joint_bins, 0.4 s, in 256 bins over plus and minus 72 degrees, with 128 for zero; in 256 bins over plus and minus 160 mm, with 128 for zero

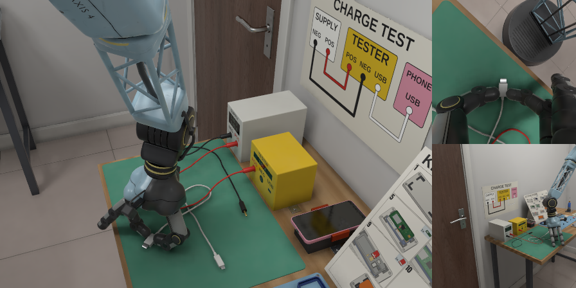R joints 36 54 41 130 -68 39 -75, 479 -4 8, -19 -4 -98, -72 69 11, 11, tips 0 -20 158, 30 103 174, 0 14 160, -30 101 174. Torso joints 562. Camera 480 -601 692, 18 78 -60, 98 -22 0

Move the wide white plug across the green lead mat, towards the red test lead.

128 128 128 128 128 128 128 46 128 123 128 128 135 124 128 136 128 128 137 122 128
